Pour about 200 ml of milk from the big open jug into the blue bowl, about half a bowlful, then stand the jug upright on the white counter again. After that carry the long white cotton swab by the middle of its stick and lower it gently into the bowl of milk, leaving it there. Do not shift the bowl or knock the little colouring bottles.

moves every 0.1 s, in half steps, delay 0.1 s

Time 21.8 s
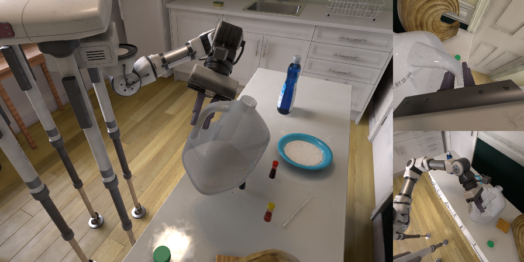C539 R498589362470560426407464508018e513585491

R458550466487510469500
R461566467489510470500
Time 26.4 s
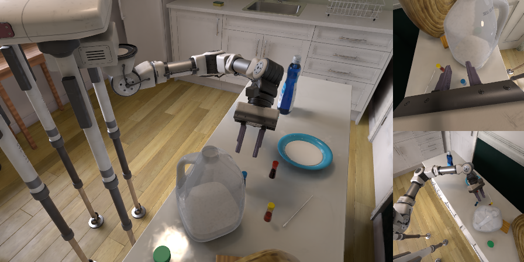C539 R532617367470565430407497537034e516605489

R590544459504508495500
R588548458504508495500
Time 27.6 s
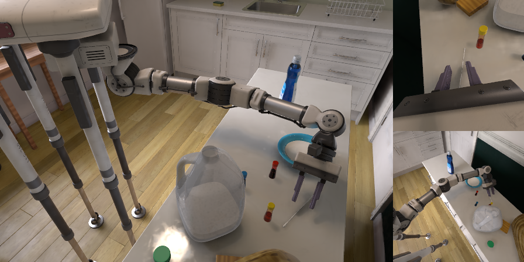C539 R568646350464570439414500551034e519611442

hold
R500506500500502500490
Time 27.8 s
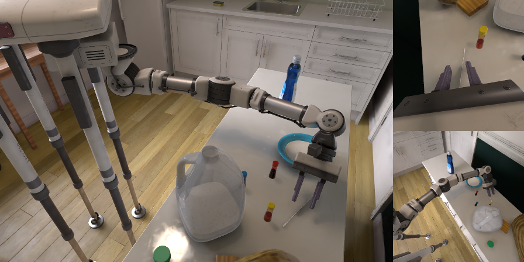C539 R568646350464571439414500551034e519611442

R500512500500504500500
R500520500500504500500
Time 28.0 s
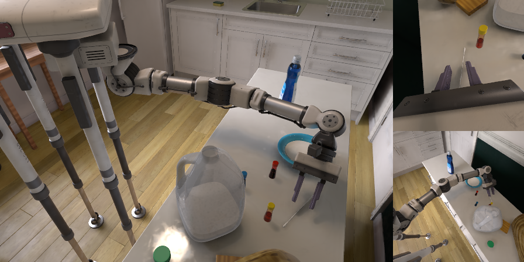C539 R568647350463571440414500552034e519611442

R499524502500504500500
R497524501
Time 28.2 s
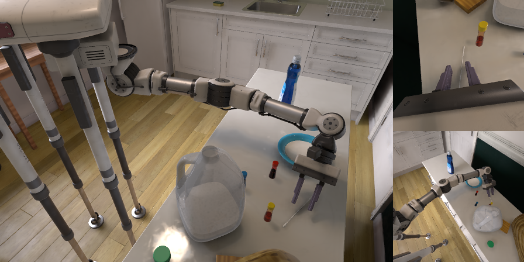C539 R568649350462571440415500553025e519611440

R498522499
R500520500
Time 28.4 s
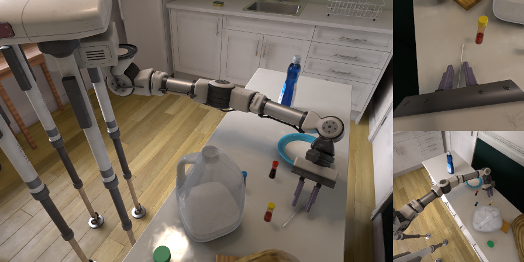C539 R568651350462571440416500554024e519613440

R500516500
R500510500
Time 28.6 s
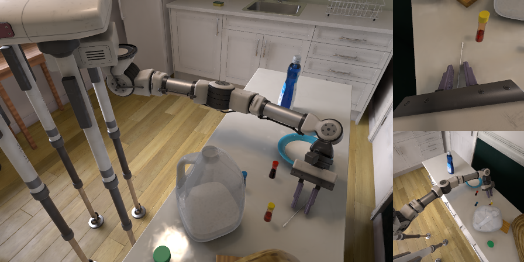C539 R568654350462571440416500554024e519614440

R500510500
R500510500500502500500
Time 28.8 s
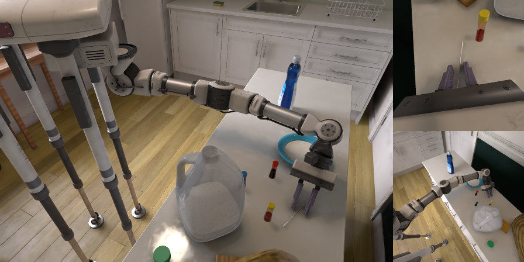C539 R568654350462570440416500554024e518614440

hold
hold
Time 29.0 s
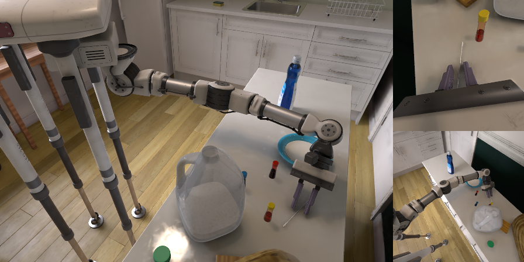C539 R568654350461570440416500554024e518614440

R500510500503500499476
hold
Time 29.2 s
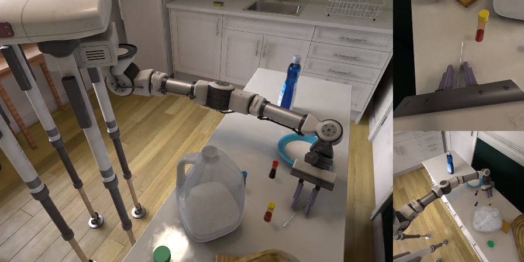C539 R568654350461570440416500554024e518614439

hold
hold
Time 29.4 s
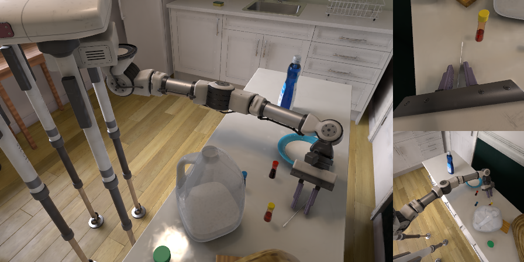C539 R568654350461570440416500554023e518614439

hold
hold
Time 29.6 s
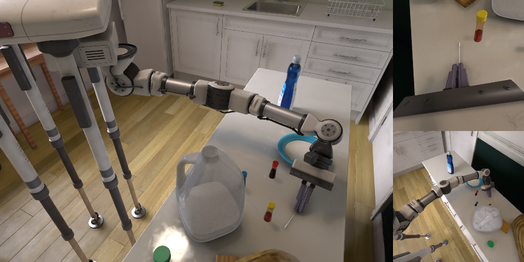C539 R568654351461570441416499555001e518614439

hold
hold
